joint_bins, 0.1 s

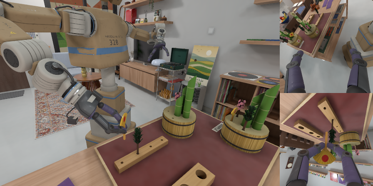R joints 82 103 -109 105 -18 12 -18, 371 -526 168, 69 27 -67, -36 93 0, 3, tips 0 -11 146, 0 8 146. L joints 61 59 -45 130 -66 13 143, 331 141 288, 11 -75 -65, -93 15 -33, 126, tips 0 75 146, 0 -74 147. Torso joints 559. Base. Camera 525 -825 421, -30 87 -39, 95 33 2

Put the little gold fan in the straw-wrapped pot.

130 127 134 147 122 102 146 0 128 128 128 128 128 128 128 128 128 128 128 128 128 255 128 128 128 128 128 128 128 128 128 128
